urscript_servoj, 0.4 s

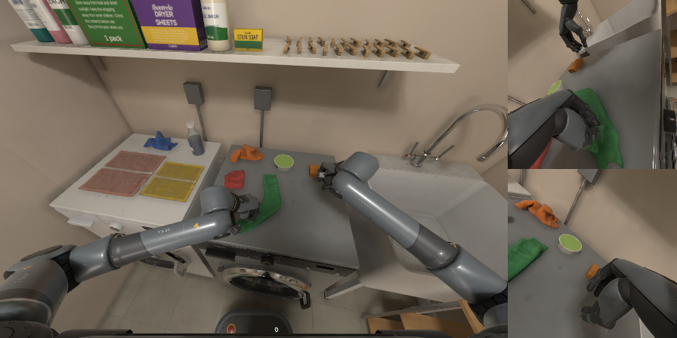R joints 12 55 -25 119 28 -71 49, 560 -273 958, 1 1 -100, 100 -8 0, 28, tips 17 24 124, 26 69 125, 6 69 125, -15 69 121. L joints 28 48 -62 125 30 -57 28, 445 17 891, 0 0 -100, -64 77 1, 0, tips 17 -44 121, 24 -57 124, 6 -56 123, -13 -53 121. Torso joints 721. Base. Head 0 46. Camera 131 0 1477, 70 0 -72, 0 -100 0
servoj([0.2053, 0.9602, -0.4415, 2.0813, 0.4888, -1.2411, 0.8586]) # right
rq_move(179) # right
set_thumb([0.017, 0.024, 0.124]) # right
set_index([0.026, 0.069, 0.125]) # right
set_middle([0.006, 0.069, 0.125]) # right
set_ring([-0.015, 0.069, 0.121]) # right
servoj([0.4907, 0.8399, -1.0764, 2.1739, 0.5264, -0.9898, 0.4802]) # left
rq_move(255) # left
set_thumb([0.017, -0.044, 0.121]) # left
set_index([0.024, -0.057, 0.124]) # left
set_middle([0.006, -0.056, 0.123]) # left
set_ring([-0.013, -0.053, 0.121]) # left
set_torso([0.721])
set_base([0.000, 0.000, 0.0000])
set_head([0.0012, 0.7985])

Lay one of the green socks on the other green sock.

servoj([0.2049, 0.9596, -0.4422, 2.0800, 0.4880, -1.2400, 0.8583]) # right
rq_move(180) # right
set_index([0.025, 0.069, 0.125]) # right
set_ring([-0.015, 0.070, 0.121]) # right
servoj([0.6420, 0.7616, -1.1176, 2.0931, 0.6822, -1.1688, 0.4871]) # left
set_thumb([0.019, -0.055, 0.116]) # left
set_index([0.023, -0.048, 0.121]) # left
set_middle([0.006, -0.054, 0.122]) # left
set_base([0.000, 0.000, -0.0002])
